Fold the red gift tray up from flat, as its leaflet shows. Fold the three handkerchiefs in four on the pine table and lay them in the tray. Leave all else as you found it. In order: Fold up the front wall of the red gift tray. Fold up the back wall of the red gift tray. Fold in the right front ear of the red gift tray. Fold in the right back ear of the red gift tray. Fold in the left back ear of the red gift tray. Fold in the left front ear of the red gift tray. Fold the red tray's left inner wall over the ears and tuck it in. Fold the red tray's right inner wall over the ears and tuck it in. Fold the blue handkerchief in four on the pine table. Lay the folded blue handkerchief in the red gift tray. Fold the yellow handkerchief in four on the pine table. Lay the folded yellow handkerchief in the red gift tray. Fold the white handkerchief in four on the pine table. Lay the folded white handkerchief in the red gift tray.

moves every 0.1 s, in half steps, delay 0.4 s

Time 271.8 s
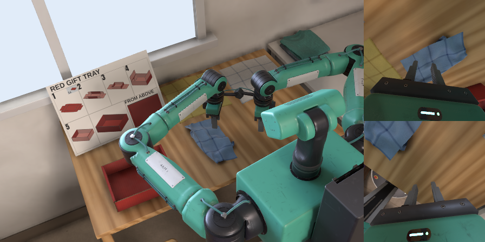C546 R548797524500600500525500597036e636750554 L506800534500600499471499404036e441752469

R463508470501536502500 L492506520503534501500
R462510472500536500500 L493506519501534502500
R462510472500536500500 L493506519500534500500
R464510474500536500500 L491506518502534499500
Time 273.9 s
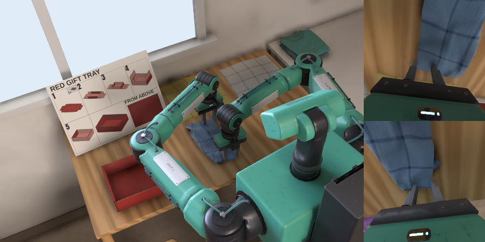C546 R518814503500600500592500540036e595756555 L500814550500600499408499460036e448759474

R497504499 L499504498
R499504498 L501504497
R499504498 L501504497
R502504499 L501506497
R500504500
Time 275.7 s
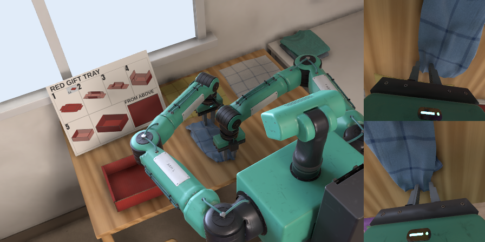C546 R517816504499600500591501540024e594758555 L499816550499600499408499460023e448760474

R499504498500500500494 L497504497499500498494
R499504496500500500494 L497504497499500498494
R499504496500500500495
L499504498501500502495
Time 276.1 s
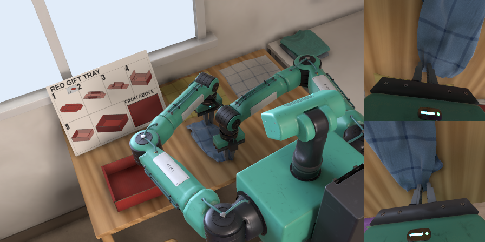C546 R517816503500600500591500540013e594758555 L499816550499600500408499460012e447760474

hold
hold
hold
R499504498 L497506497
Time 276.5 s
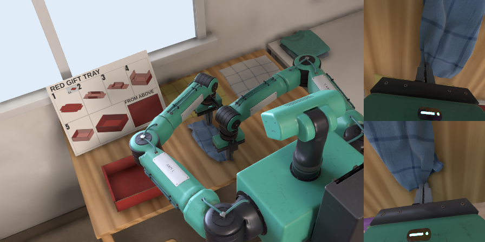C546 R516816503499600500591501540002e593758554 L499816550500600499408500460002e447760473

hold
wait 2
R499496498499500498500 L497498499500498500500
R497490497 L497494499
R497488497 L499490498
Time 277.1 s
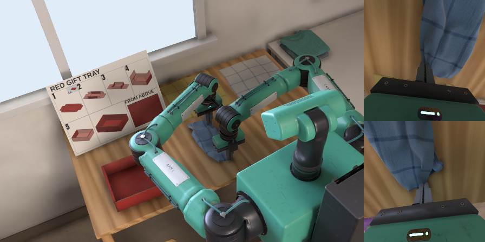C546 R516816503499600500591500540002e593758554 L499816550499600500408499460002e447760473

R501488497 L501486497
R501486497 L501486497
R501486497 L499486498499500498500
hold
hold
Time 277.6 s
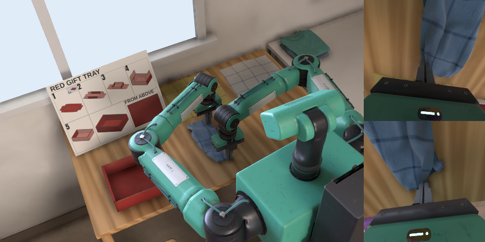C546 R516814503500600500591500540002e593757554 L498815550500600500409499459002e447760473

R500498500 L501498497
hold
L501498497
hold
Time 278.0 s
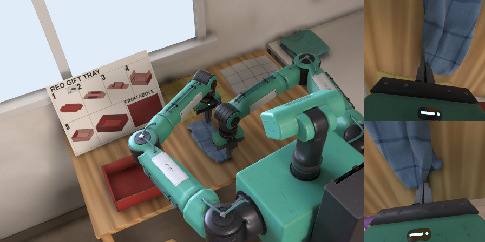C546 R516812503500600500591500540002e593756554 L498813550500600500409500459002e446759473

hold
L504500499
hold
L501498497
hold
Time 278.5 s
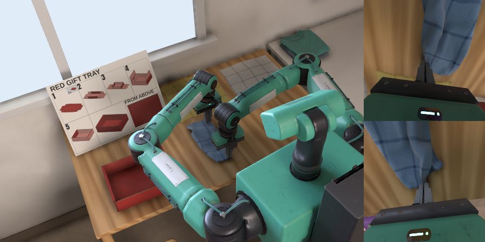C546 R516812503500600500591500540002e593756554 L498813550500600499409500459002e446759473

L499498498
L499498498
R499492496502502499500 L497492499
R499486496 L497484497
R497478497500502500500 L494476496503500501500
R494472496500504500500 L490472495
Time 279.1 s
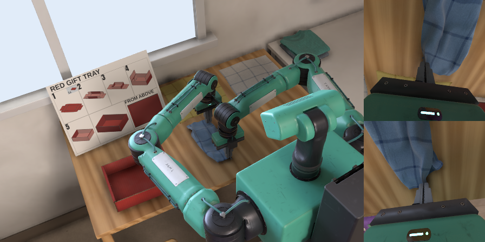C546 R516812503500600500591500540002e593756554 L499813550500600499409500459002e447759473

R494466494500504500500 L488464495
R494458494500504500500 L487456494
R494450494500500500500 L485448492
R493444492 L485444492
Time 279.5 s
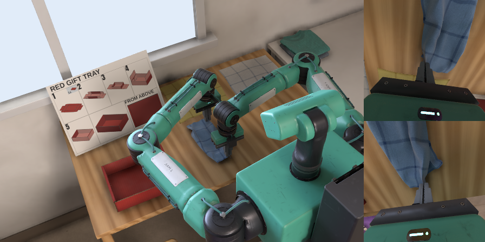C546 R515809503500600500592500539002e592754554 L498809549500600500409500459002e446758473

R493442492500496500500 L487442494e497466497
R496442495 L492440496e499462496
R503442497500498500500 L497438499
R511440501 L507440502
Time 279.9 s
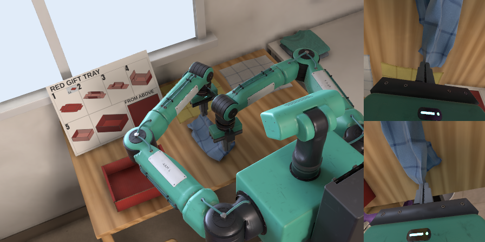C546 R514799502500600500593500538002e590749554 L494799548500600501409500459002e444753471

R516442503 L516442505
R521442506e521466500 L519444507
R523444505 L521444508
R525446507 L526444508
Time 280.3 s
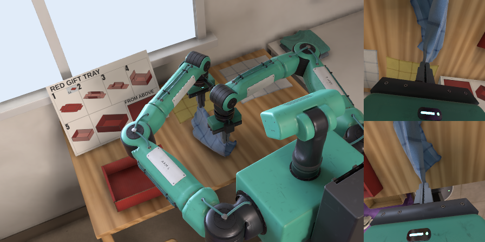C546 R514786501500600500592500539002e589742553 L493786548500600501409500459002e443745470

R530450509 L528448510
R533450510e536474501 L531452511
R536454514e547456495 L536454514
R538458515e553458496 L540456514
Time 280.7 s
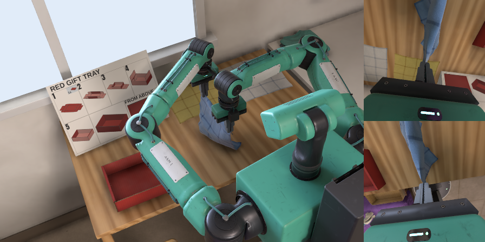C546 R518774503500600500592500539002e593735553 L497774550500600500409500460002e448739473

R543462516e552476498 L544460513
R545464515 L545466515
R540470514 L540472514
R535474512e544482494 L535474512
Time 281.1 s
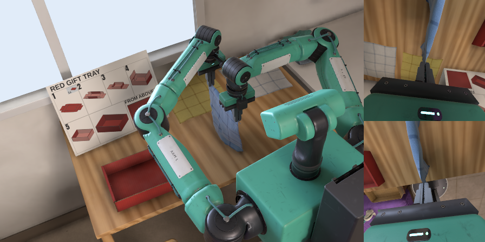C546 R525764506500600500592500539002e601728553 L504764553500600500409500460002e455733477

R528478510e545470490 L528478510502500499500
R523482505e535480493 L523482505
R516486503 L516486503
R511490503 L511490503
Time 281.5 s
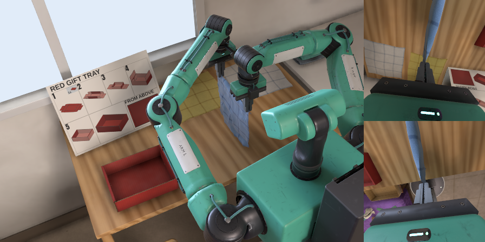C546 R535757509500600500592500539002e612724552 L514757557499600500409500460002e465729481

hold
hold
hold
hold
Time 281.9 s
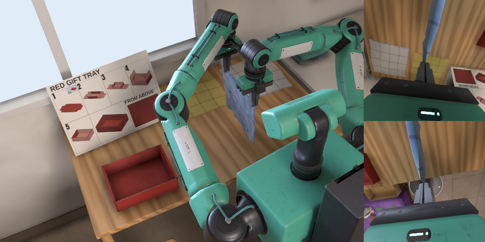C546 R540754511500600500592500539002e620719550 L519754559500600501409500460002e471726483

hold
hold
hold
hold
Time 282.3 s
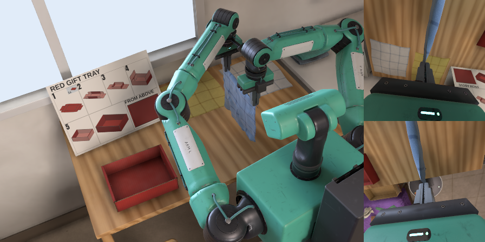C546 R540753512501600500592499539002e621719550 L519753559500600501409500460002e472726483

hold
hold
hold
hold
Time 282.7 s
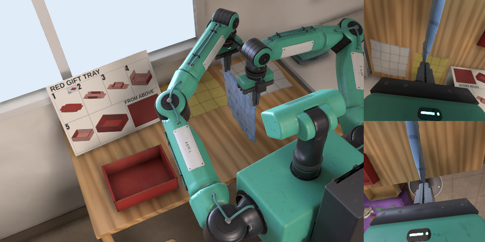C546 R540753512501600500592499539002e621719550 L519754559500600501409500460002e472726483

hold
hold
R499500496
R496504495 L499504496
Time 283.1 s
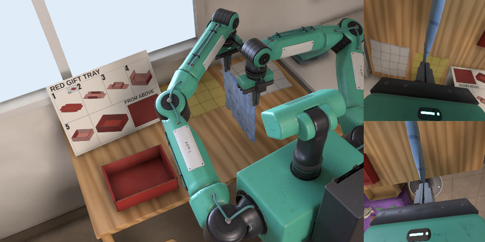C546 R540753512501600500592499539002e621719550 L519754559500600501409500460002e472726483

R496512495501498502500 L496512495
R494520494 L494522494499500498500e489508499
R489526493 L491528492
R485532492 L484532490
R480538490 L479536488498500501500
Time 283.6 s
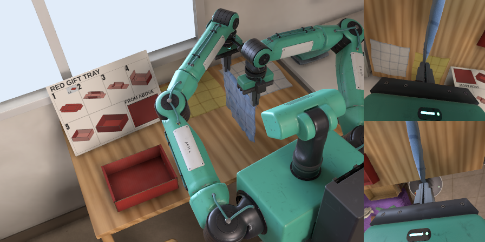C546 R540754511501600500592499539002e620719550 L519754559500600501409500460002e472726483

R475536487 L475536487
R472534484500498500500 L472536486
R469534483 L470534484
R469534483 L469532483
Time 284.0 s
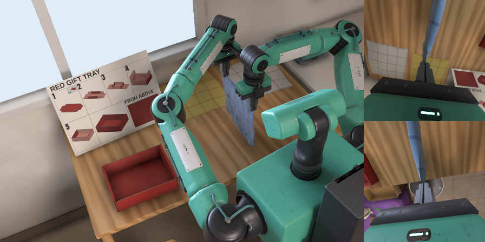C546 R538760510500600500592500540002e619722551 L517760558500600500409501460002e468729482

R470532484 L469532483
R470532484 L470532484
R470532484 L468532485
R470532484 L468532485
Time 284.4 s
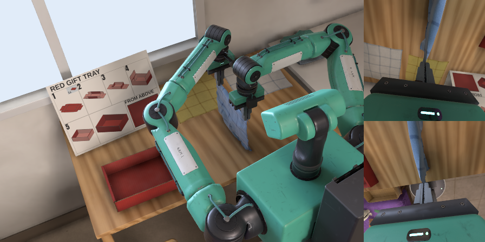C546 R532768508500600500591500541002e611725553 L511769555500600500409500460002e461734480

R470532484 L470532484e472516484
R470532484 L470530484
R469532483 L469530483
R470532484 L467532483
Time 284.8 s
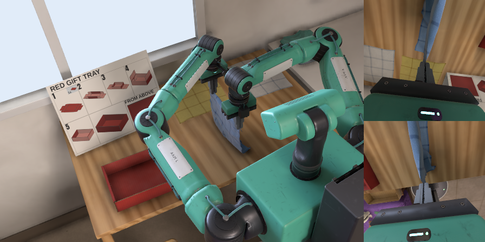C546 R525776505500600500591500541002e603728553 L504776552500600500409500459002e454739477

R470532484 L468532485
R470532484 L470530484
R472526486e471508495 L474528485
R477522488 L479522488
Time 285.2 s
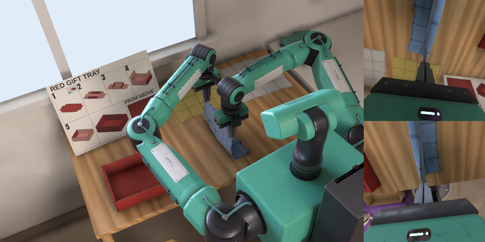C546 R518783502500600500591500541002e595731552 L498784549500600500409500460002e447743473

R484516490 L485514492
R492510494 L490510495
R497504497
L499500496
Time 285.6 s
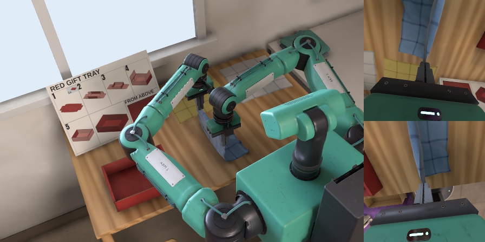C546 R511790499500600500591500541002e588734551 L491791546500600500409500460002e441748469

hold
hold
hold
hold
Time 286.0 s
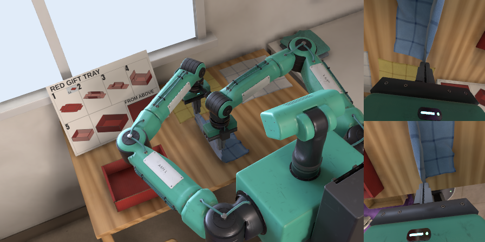C546 R509793498500600500591500541002e585735551 L488794545500600500409500460002e439749468

hold
R502498499
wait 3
R506502500 L506500500
R511506503500502500500 L511504503
R516508505 L517508507
R521512508 L521512508502500499500
R528516510 L528516510e517502513
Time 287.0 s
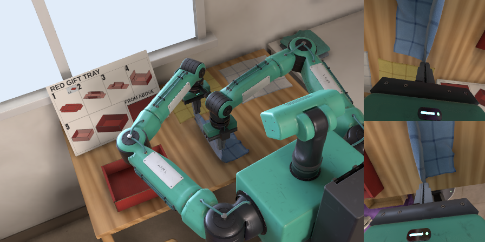C546 R509793498500600500591500541002e585735551 L488794545500600500409500460002e439749467

R531520511 L531520511e523506520
R531522513 L531522511e523512518
R529524512 L531524511
R528528510 L528526510
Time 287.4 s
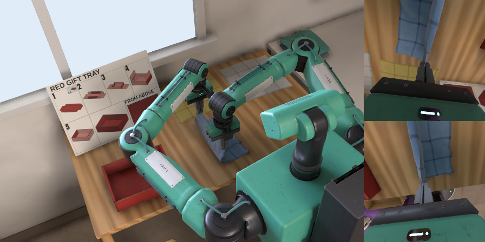C546 R512795499500600500592500540002e588737552 L491796547500600500409500460002e441751469

R528528510 L528528510
R526530508 L526530508
R523530507 L523530507
R518528505 L516528505
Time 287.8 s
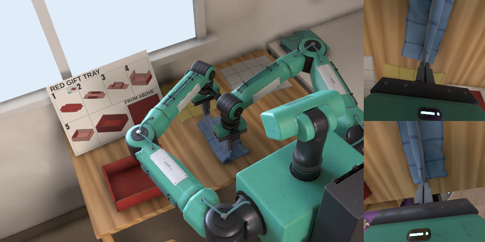C546 R519801502500600500592500540002e595740554 L498801549500600500409500460002e446752473

R514524504 L512524505
R509518503 L509516503
R506512500500500500512 L506510500501502502512
R504504501 L504504499
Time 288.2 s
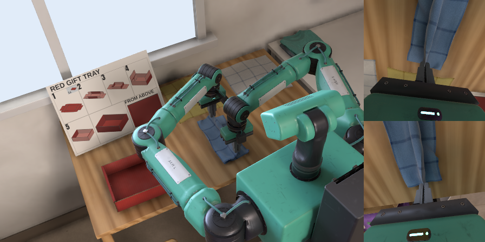C546 R524807505500600500592500540002e601744555 L504808552500600500409500460002e450756476

R504500501502500499525 L506500498500500500519
R506498500 L506498500
R509498501500500500532e511492501 L509498501500500500509
R512498505e513494500 L511498503
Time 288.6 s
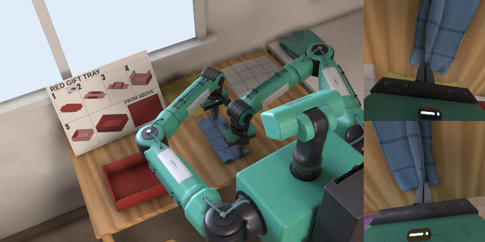C546 R527812506500600500592500540002e604747556 L506812553500600500408500460007e452758477

R511498503 L514498504
R511494503 L511494503
R511488503 L509490501
R509478501502498499500 L504478501499496498500
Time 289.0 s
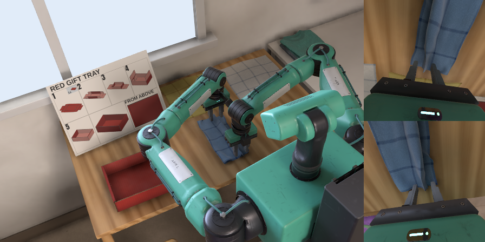C546 R528812506500600500592500540036e605746556 L507812553500600500408500460035e454758478

R509470501503494501500 L499468496499492498500
R510458505505486503500 L491456492497488499500
R516452510505478503500 L487452487495480497503
R516462516505472503500 L481462479492472496500
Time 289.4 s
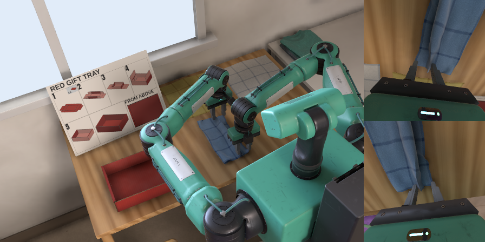C546 R531811507500600500592500540036e609745556 L510811555500600500408500460035e456757479

R512476519508468504503 L474476473494466496500
R509486522508466504500 L473486469494464496500
R507492523506464504500 L474490466494464494500
R505494522504464505500 L479494467494466494500e467504477
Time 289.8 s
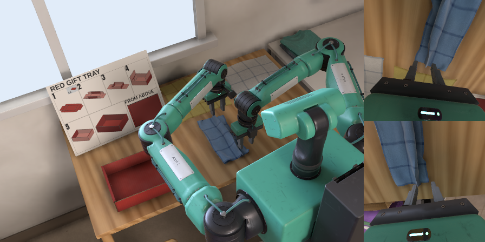C546 R533804509498600503588500547036e613741556 L509804554501600498412500453036e455754479

R501496523506464506503e528504497 L483496466494464494503e467502477
R497496524506464506500e527504498 L485496465496464495500
R497496522504464505500e522506497 L485496465496464495500
R494498521504464505500 L487498466496464493500
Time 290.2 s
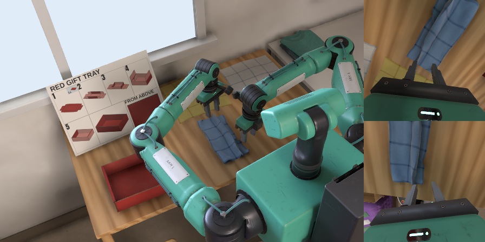C546 R536799514493600506571500570039e620740556 L503799547506600494429501430038e448754474

R490500522502464508500 L492498469496464493500
R488500523502464506500 L494500468498464494500
R488500523502464506503 L495500470498464494503
R486502521502466506500 L497502472498466494500
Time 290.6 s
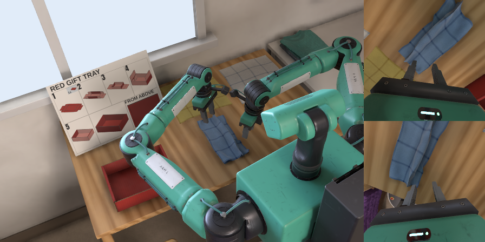C546 R536799520487599507549500587042e626741555 L499799540512599494451500413041e440755468

R483504520502466506500 L500504473498466494500
R481504519502464506500 L500504475500464494500e477504474
R480504517502464506500e498508501 L503502476500464494500e479504475
R480504515500464506500 L505502477501464496500
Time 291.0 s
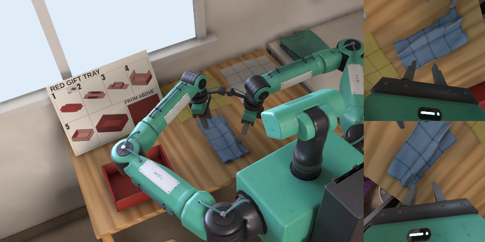C546 R533799525481598504523501597044e630744555 L498799534518598496477501403044e433757462

R477504514499464504500 L506506479501464496500
R476506512499464504500 L507506483501464496500
R476504510499464504500 L506504486501466496500
R481504506499472504500 L506504487501472496500
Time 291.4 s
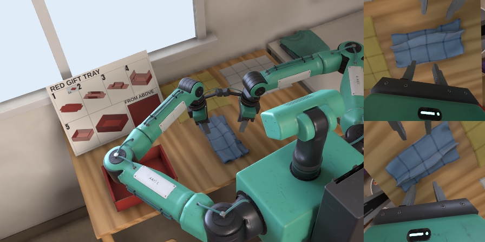C546 R529800529477597499496500600045e631746555 L498800528523597501504501400044e428759456

R487502504499480504500 L506502492501480497500
R492500502501490502500 L504500494499490498500
hold
hold
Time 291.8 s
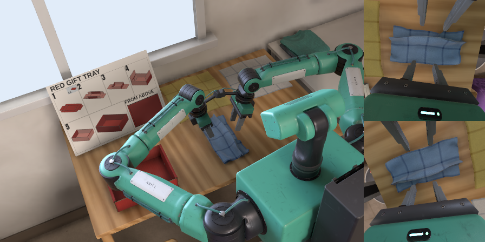C546 R524802533475596491469501595045e629749555 L500802525525597509531501405044e425761451

hold
R499502496500498500500 L502500499
R499506496500498500497 L502504499502498499497
R496510495 L502510499
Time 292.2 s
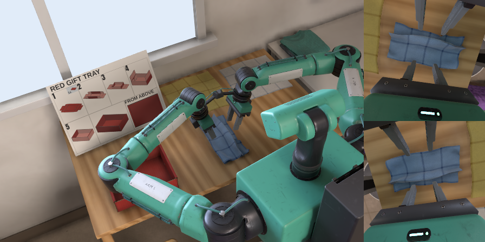C546 R522802533475596489460500592045e627750556 L500802524525596511540500408044e424761450

R494512494501500502497 L503512501
R492516494 L504516501499500498497
R492520496 L506522500499502498496
R494522496e494506502 L504524501
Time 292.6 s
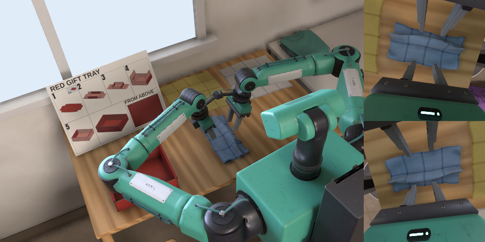C546 R522803533475596488459500591042e627751556 L501803524525596512541500409041e424762450

R497524497501502502500 L503524501502500499500
R497522497 L502522499
R501520497 L501520497e499506498
R499514498500500500497 L501514497
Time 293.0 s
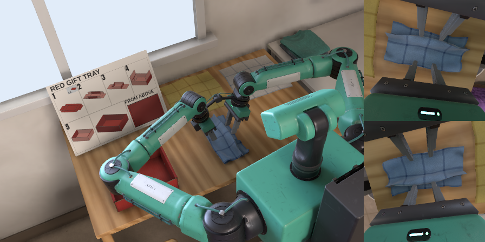C546 R520807532474596488459500591039e625753556 L502808524526596511540500408037e425764450

R499508498 L501508497
R499504498 L499504498
L499500498
R501498497
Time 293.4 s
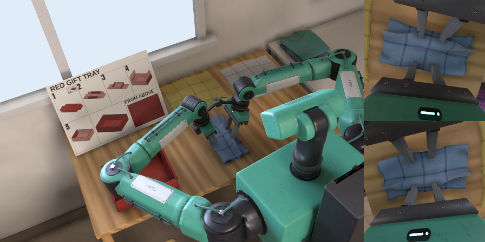C546 R520812532473596489460500592038e625755556 L502813525527596512540500408037e425767450

hold
R501498497500500500503
hold
R499498498
R499498498500500500497
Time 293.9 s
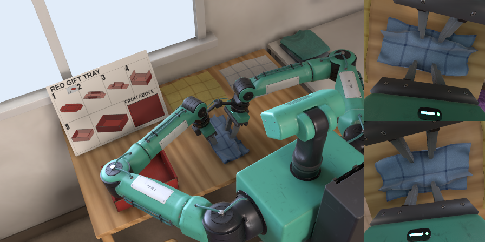C546 R519813532473596489460500592036e625756556 L502814525527596512540500408037e425767450

hold
hold
R502500499 L501500497
R502504499 L501504497
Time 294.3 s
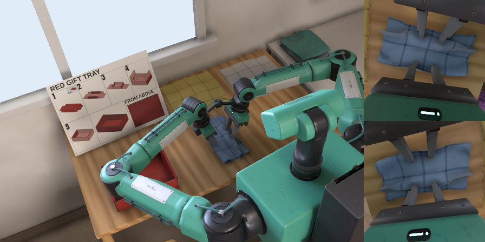C546 R519813532473596488460500592039e625756556 L502814525527596512540500408037e425767450

R499506498 L499506498
R499504498500500500503 L500504500
R499504498 L500502500
R501504497
R501504497500500500497 L499502498
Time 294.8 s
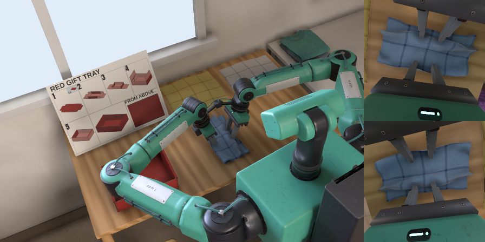C546 R520814532473596488460500592036e625756556 L502814525527596512540500408037e425767450

L499504498
L499506498
hold
R499506498
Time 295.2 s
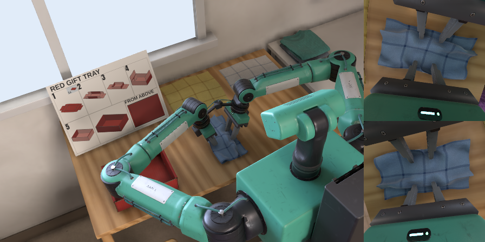C546 R519815532473596488460500592039e625757556 L502815525527596512540500408037e425768450

R499506498500500500495 L499504498500500500493
hold
R502504499 L500504500
hold
R500504500499500498494 L500506500500500500495
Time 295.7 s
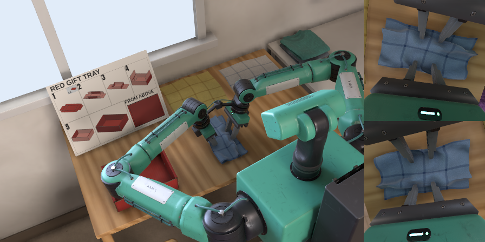C546 R519815532473596489460500592036e625757556 L502815525527596512540500408037e425768450

L500504500
R500504500500500500495 L500504500501500502493
hold
R500504500499500498494 L500504500500500500494
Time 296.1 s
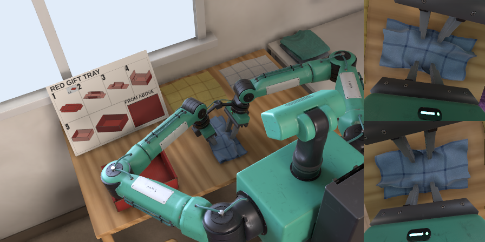C546 R519815532473596489460499592026e625757556 L502815525527596512540500409026e425768450

hold
R500504500500500500495 L498504501500500500495
hold
R500506500500500500495 L500504500500500500495
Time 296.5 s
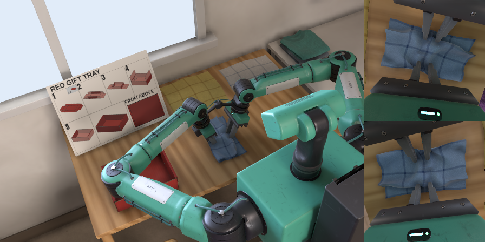C546 R519815532473596489460499592015e625757556 L502815525527596512540500409014e425768450

R501504502499500498495 L500504500500500500495
L498506501
hold
R500506500
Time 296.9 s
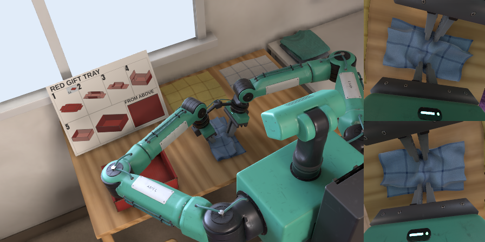C546 R519815533473596488460500592004e625757556 L502815525527596512540500409006e425768450

L500504500501500502490
R500504500
L499506498
hold
